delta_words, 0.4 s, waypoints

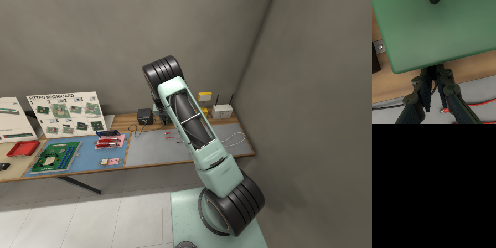R -157 698 605, -2 98 18, 99 0 11, 10. Camera 751, 0 77 64, 100 0 0

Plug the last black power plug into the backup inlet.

R left 2 down 1 away 18 tipaway 1 close 10
